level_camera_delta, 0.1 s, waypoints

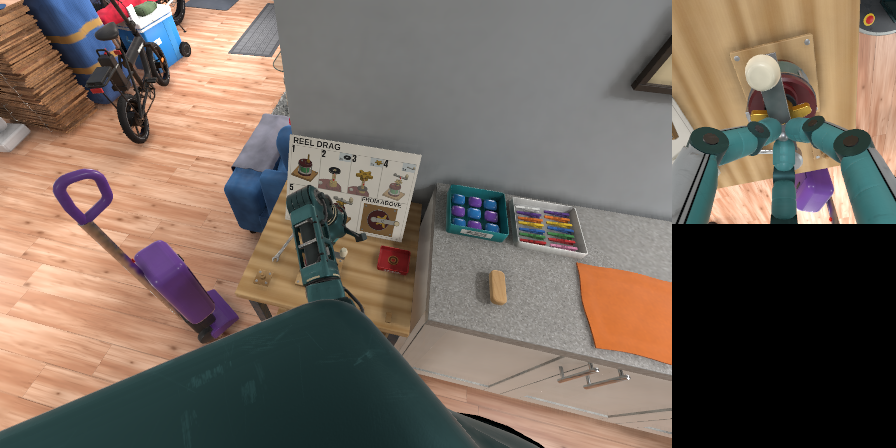R -33 738 454, -12 99 -2, -82 -10 -57, 6, tips 0 -12 152, 9 5 153, -10 6 152. Base. Head 66 54. Camera 898, 0 81 59, 100 0 0

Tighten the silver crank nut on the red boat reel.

R500500500497548500494t500506498i493495496m507496496 B500500500
